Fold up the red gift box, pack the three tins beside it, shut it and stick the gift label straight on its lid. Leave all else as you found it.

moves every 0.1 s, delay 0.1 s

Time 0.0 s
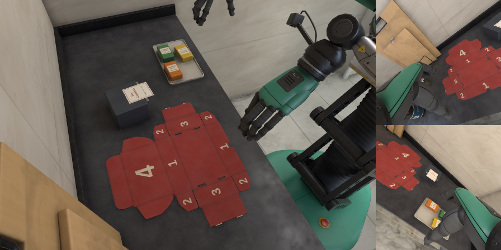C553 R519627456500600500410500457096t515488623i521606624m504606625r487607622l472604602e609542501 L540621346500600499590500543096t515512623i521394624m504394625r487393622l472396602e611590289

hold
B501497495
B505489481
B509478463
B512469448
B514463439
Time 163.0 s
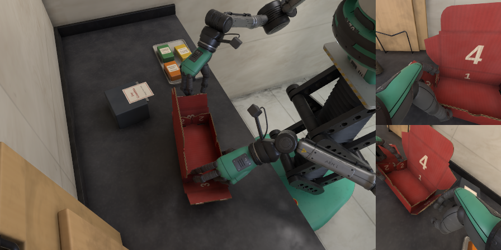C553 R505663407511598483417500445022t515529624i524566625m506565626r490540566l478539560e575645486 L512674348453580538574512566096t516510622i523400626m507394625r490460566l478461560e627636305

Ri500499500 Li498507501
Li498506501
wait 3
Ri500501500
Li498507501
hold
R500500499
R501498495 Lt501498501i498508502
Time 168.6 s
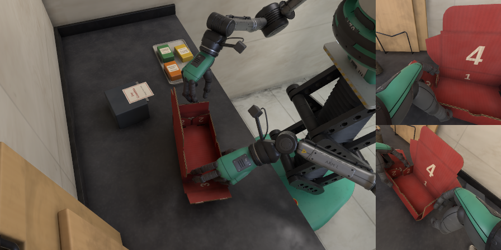C553 R507661399512598484419500442022t515529624i524566625m506565626r490540566l478539560e572645481 L511674348452580537574514566096t516510622i523400626m507394625r490460566l478461560e628637305

hold
hold
Ri501501500
hold
hold
hold
hold
hold
hold
hold
Ri500502500
hold
hold
hold
Ri500501500
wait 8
R497500495500497500500i501501501 L501509501i497511502
R496499491501494501500 L501510501
R497500490503491502500i501501501
R498501490504488503500
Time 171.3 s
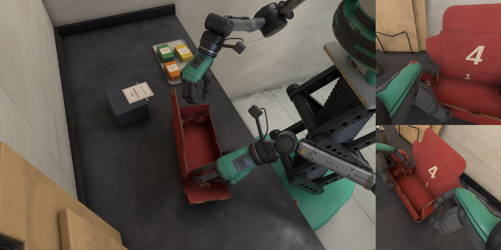C553 R506661397512598487424500436021t515529624i524565626m506565626r490540566l478539560e570643479 L512674348452580537574514566096t516510622i524400626m507394625r490460566l478461560e628637305

R498502490503484502500
R498502491501483502500i500502500 Li495511502
R499501495500489501500
R500501498i500503500 Li495510502
hold
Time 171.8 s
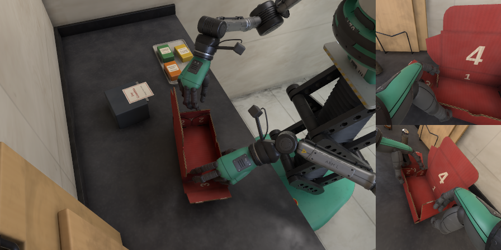C553 R506661394511599491439500421021t515529624i523565625m506565626r490540566l478539560e566641478 L512674348452579537574514566096t516510622i524400626m507394625r490460566l478461560e628637305

hold
Ri501503501 Li494509501
hold
Lt501499501i494509502
Li495512502
Li495511502
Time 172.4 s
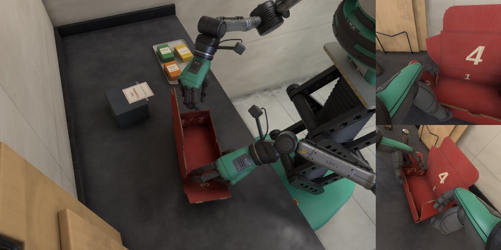C553 R506661394511599491439500421022t515529624i524565626m506565626r490540566l478539560e566641478 L512674348452579537574514566096t516510622i523399626m507394625r490460566l478461560e628637305

Li495509501
Li495510502
Li495509501
Li495509502
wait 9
Li495509501
hold
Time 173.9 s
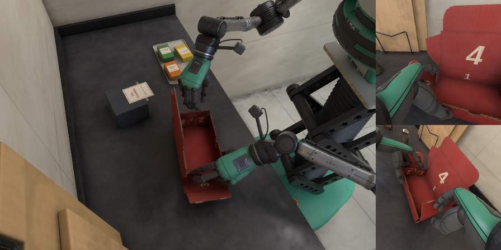C553 R506661394511599491438500421022t515529624i524565626m506565626r490540566l478539560e566641478 L512674348452580537574514566096t516510623i523399626m507394625r490460566l478461560e628637305

hold
Li495512503
hold
Lt501499500i495511502
Ri500502500 Li495508501
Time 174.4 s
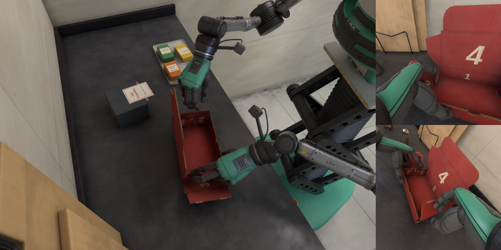C553 R506661394511599491438500421022t515529624i524565626m506565626r490540566l478539560e566641478 L512674348452579537574514566096t516510623i523400626m507394625r490460566l478461560e628637305

Li495506501
Li495506501
Ri501502500 Li495507501
hold
Lt501499500
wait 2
Li496509502
hold
Ri500501501 Li496510502
hold
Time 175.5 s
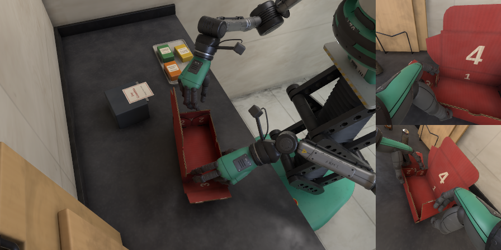C553 R506661394511599491438500421022t515529624i524566625m506565626r490540566l478539560e566641478 L512674348452580537574514566096t516509622i523399626m507394625r490460566l478461560e628637305

Li496511502
Lt502499500
L500509500
R498505496502492501500
R498510493503479504500
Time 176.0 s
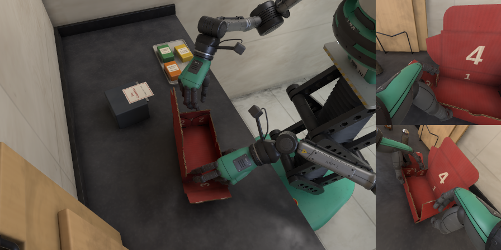C553 R506661394511599492439500421022t515529624i524565626m506565626r490540566l478539560e566641478 L512674348452580537574514566096t516509622i523399626m507394625r490460566l478461560e628637305

R497515490504471506500
R497518490503468506500i501503501
R496519491502467506500
R495518493501466505500i501504501
R495519496501471504500
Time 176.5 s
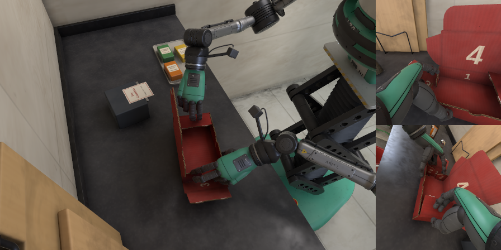C553 R504669390501600500495500400021t515529624i524564625m506564625r490540566l478539560e559635472 L512674348452580537574514566096t517509622i524399626m507394625r490460566l478461560e628637305

R496521498500479502500 Li495511502
R497524499501488500500i500501500m500505502
R498527500501495499500t499500500i499497499
R498520501i499492499m500501501 Lt501499500
R498509503t500502500i499498500
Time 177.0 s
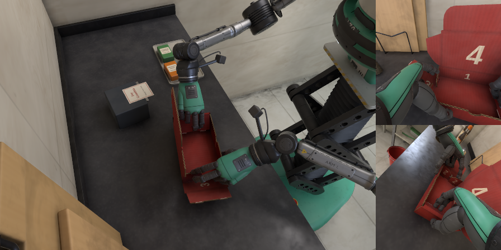C553 R503679389500600500516500401025t515526624i524565625m506567625r490540566l478539560e557634467 L512674348452579537574514566096t517510622i524399626m507394625r490460566l478461560e628637305

R498502503t502515496i499494498m500494497r500500499l500500499
R498499503t503527491i498489496m500488495r500500497l501500497
R498499502t504532487i498484494m499485493
R499499500t503527489i498486495r500500497l501501497
Rt503524489i499489496m500492497r500500497l501500497
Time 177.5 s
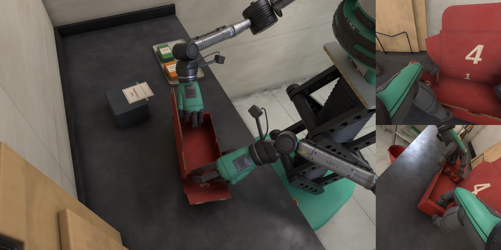C553 R503679391500600501516501401004t515538622i523557623m505557622r490540563l479539557e557634468 L511674348452580537574514566096t516509622i523399626m507394625r490460566l478461560e628637305

Rt503523490l500500498 Lt501499501
Rt503524489i498488496m500491497r500500497l500500498
Rr500500497l500500498
Rl500501498 Li495510502
hold
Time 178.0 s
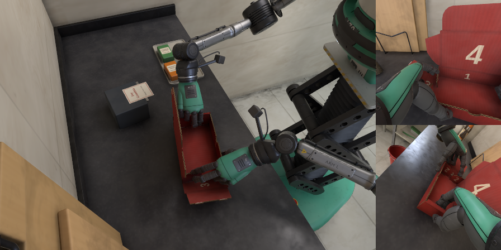C553 R503679391500600501516501401004t515538622i522556624m506557623r491540558l479540553e558634468 L511674348452580537574514566096t516510622i523399626m507394625r490460566l478461560e628637305

Rt503525488r499501499l500501498
Li495509501
hold
Rt502525488r500501499l500501499 Li495510502
Rt502524489i499490495m499493496 Li495510502
R499502497t501518493i499493497m500495498r500501499
R499505497t501514495i500495498m500497499r500502499
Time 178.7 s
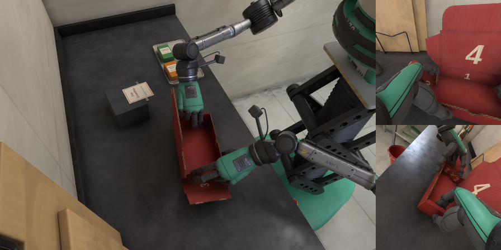C553 R503679391500600501516501401004t515538622i523556624m506557623r490541557l478542551e558634468 L512674348452580537574514566096t516509623i523399625m507394625r490460566l478461560e628637305

R499508497t500511496i500496499m500499500 Li495511502
R500509498t500510497i500497499
R500511498t499509497i500498499m500501500
R499513498t499508498
R499510498t500507498i500499500 Li496511502
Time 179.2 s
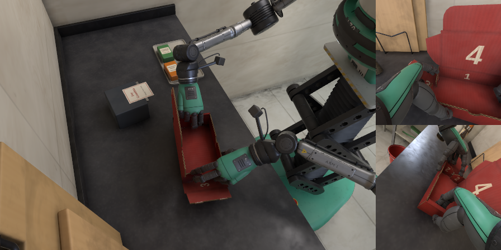C553 R503681391500600500516500401006t514536623i523556624m506557623r490543555l478542551e558634468 L512674348452580537574514566096t516509623i523399625m507394625r490460566l478461560e628637305

Rm500499500
hold
Ri499500500
Rt500507498
hold
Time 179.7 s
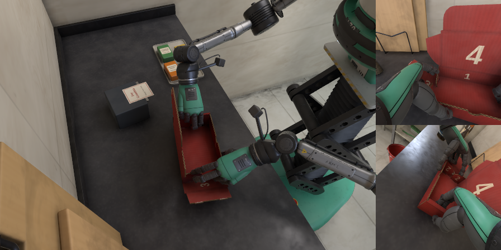C553 R503681391499600500516500401007t514535623i523557624m506557623r490543554l478542550e558634468 L512674348452580537574514566096t516509623i523399625m507394625r490460566l478461560e628637305

hold
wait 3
R500511499
R499513499 Lt502499500
R500515499t502508498i500499500m500501500
R500516500
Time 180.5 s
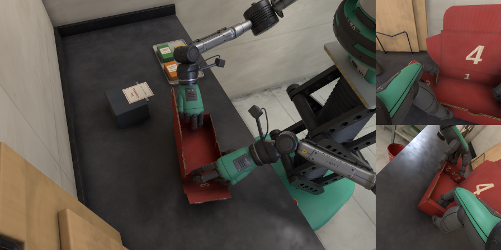C553 R503682390498600500516500401008t515534623i523557624m506557623r490543554l478542550e558634468 L512674348452580537574514566096t517509623i523399625m507394625r490460566l478461560e628637305

R500517500
R500518501
hold
hold
hold
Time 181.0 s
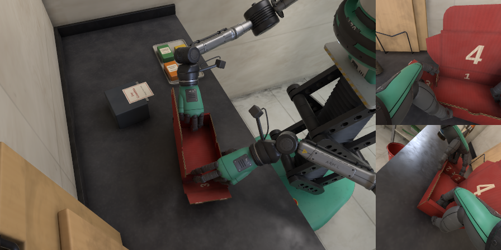C553 R503682389497600500517500401010t515533624i523556624m506558623r490543553l478542550e558634467 L512674348452580537574514566096t517509623i523399625m507394625r490460566l478461560e628637305

hold
hold
R497502500500500500500 L497502500500500500500
hold
Rt501510497i500498499m500498500 Li497508501
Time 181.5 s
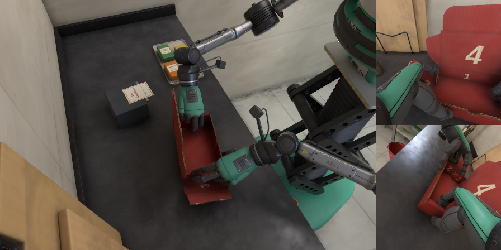C553 R503682390496600501517502402009t516533624i523556624m506558623r490543554l478542551e558634468 L512674348451579537574515566096t517509623i522400626m507394625r490460566l478461560e628637305

Rt500510497 Li498507501
hold
R499503499i500499500
Li499507501
hold
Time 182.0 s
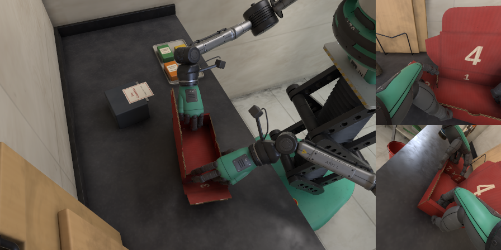C553 R502682390496600500517501402008t516534624i523556624m506556623r490544555l478542551e558635468 L511674348451579537574515565096t516510622i522401626m507394625r490460566l478461560e628637305

hold
R500510500499501496500 Li499507502
R500517501499502494500
R501519502500502494500
R500519503 Li499507501
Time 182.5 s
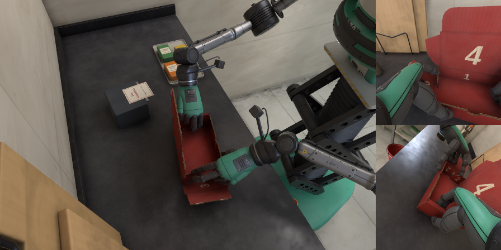C553 R502682389498600499516499401009t515532624i523555624m506556623r490543554l478542551e558634467 L512674348451579537574515566095t517509623i522405627m507394625r490460566l478461560e628637305

Li500503500
Li500502500
Li500501500
R501518503 Lt498503501i501493499
L498501499i501490498
